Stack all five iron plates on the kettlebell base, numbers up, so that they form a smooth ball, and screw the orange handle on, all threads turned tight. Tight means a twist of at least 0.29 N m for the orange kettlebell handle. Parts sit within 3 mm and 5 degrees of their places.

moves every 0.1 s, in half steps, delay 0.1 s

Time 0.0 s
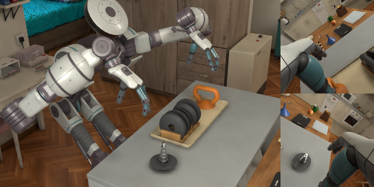C526 R488674581500600500578500437119t521486652i530630654m506630655e373684582 L572681693500600500423500564119t522514652i530370654m506370654e589669811

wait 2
R500502500 L500502500
Re492492503 Le500494503
Re491488504 Le497490507
Re489484505 Le496486508
Re485484506 Le499490508
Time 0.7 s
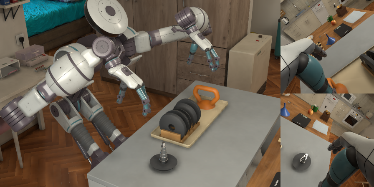C526 R488674581500600500578500437119t521486652i530630654m506630655e372682583 L572681693500600500423500564119t522514652i530370654m506370654e589668812

Re483478507 Le496484508
R500502500e481476508 Le497482510
Re481474508 L500502500e495478511
R500502500e481474508 Le495478511
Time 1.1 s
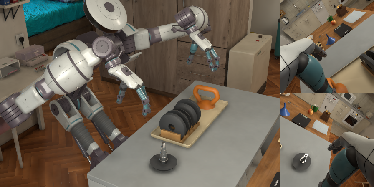C526 R488675581500600500578500437119t521486652i530630654m506630655e369678584 L572681693500600500423500564119t522514652i530370654m506370654e588665813

Re484476509 Le495482511
Re481470511 Le493480510
Re478464511 Le494474512
Re478464511 Le494474512
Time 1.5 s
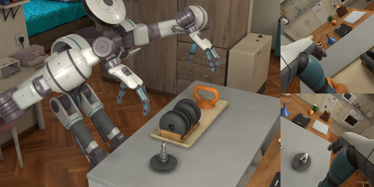C526 R488675581500600500578500437119t521486652i530630654m506630655e365671586 L572681692500600500423500564119t522514652i530370654m506370654e587659816

Re480464509 Le492472513
Re480464509 Le494472512
Re484468509 Le494476509
R498502501e483468510 Le494476509
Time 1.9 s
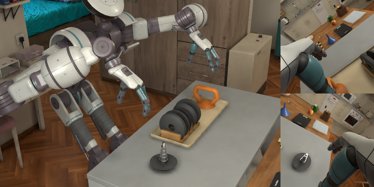C526 R488675581500600500578500437119t521486652i530630654m506630655e361664588 L572682693500600500423500564119t522514652i530370654m506370654e586654818

Re483460510 Le493468510
Re484462509 Le493470510
Re486466508 Le493474510
Re487464509 Le491472509
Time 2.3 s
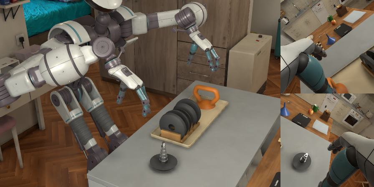C526 R488675581500600500578500437119t521486652i530630654m506630655e359658589 L572682693500600500423500564119t522514652i530370654m506370654e585649819

Re485458510 Le491466509
R499500498e485456510 Le490464510
R497500500e487462509 Le491468509
Re490470507 L501498502e493474507
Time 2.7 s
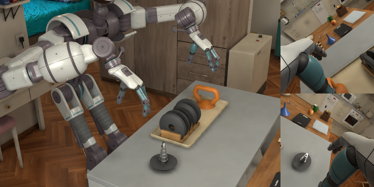C526 R488675581500600500578500437119t521486652i530630654m506630655e355648592 L572682692500600500423500564119t522514652i530370654m506370654e583641821

R500500500e493478505 Le495482506
Re495480503 L500496500e495484503
R500496500e498484504 L500496500e495486503
Re497492502 Le497490502
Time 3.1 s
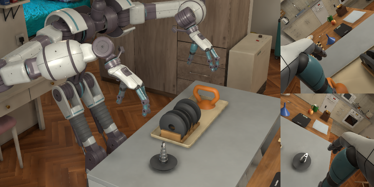C526 R488675581500600500577500437119t521486652i530630654m506630655e354645593 L573681693500600500423500564119t522514652i530370654m506370654e582638822

hold
hold
hold
hold
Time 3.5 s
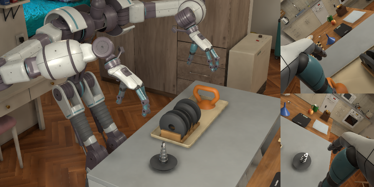C526 R488675581500600500577500437119t521486652i530630654m506630655e354644593 L572682693500600500423500564119t522514652i530370654m506370654e582637822

hold
B500499500
B500495502
R500498500 B500489504
B500483507
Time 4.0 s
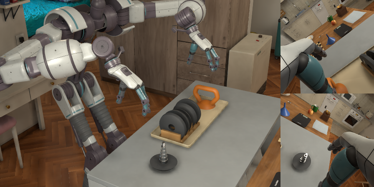C526 R488674580500600500578500437119t521486652i530630654m506630655e354644591 L572681692500600500423500564119t522514652i530370654m506370654e580637822

B500477509
B500471510
B500467512
B500465513
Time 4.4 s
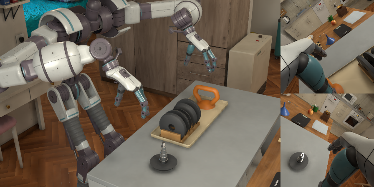C526 R486674573500600500579500439119t521486652i530630654m506630655e352644581 L567681688500600500421500562119t522514652i530370654m506370654e571637818

B501463514
B501462514
B501462514
B500464514
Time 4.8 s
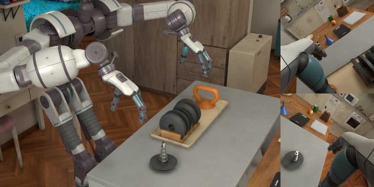C526 R483674564500600500582500443119t521486652i530630654m506630655e349644566 L560681681500600500419500558119t522514652i530370654m506370654e559637812

B500467513
B500470511
B500474509
B500480507
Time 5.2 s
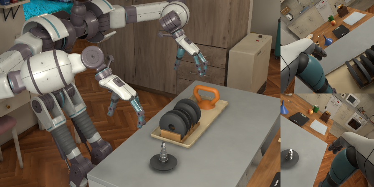C526 R481674557500600500583500445119t521486652i530630654m506630655e348644556 L554681677500600500417500556119t522514652i530370654m506370654e551637807

B500486506
B500492503
hold
hold
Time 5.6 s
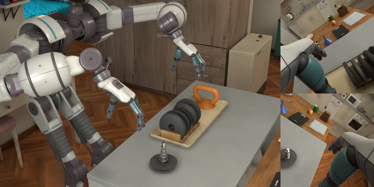C526 R481675553500600501584500446119t521486652i530630654m506630655e347644550 L552681674500600500416500555119t522514652i530370654m506370654e546637805

hold
hold
hold
hold
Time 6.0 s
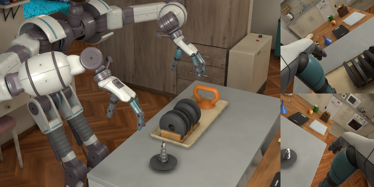C526 R481674554500600500584500446119t521486652i530630654m506630655e347644550 L552681675500600500416500555119t522514652i530370654m506370654e546637805

hold
Ri501500500
Ri502500500m502500500
Ri503500500m503500500
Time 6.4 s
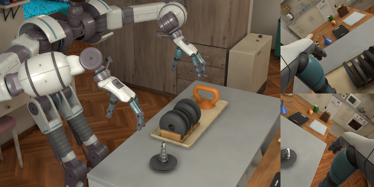C526 R481674554500600500584500446119t521486652i531629654m506630655e347644550 L552681675500600500416500555119t522514652i530370654m506370654e546637804

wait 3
Ri501500500
hold
Lt517495500i501499499m500516501
Lt518485503i501513503m499517501
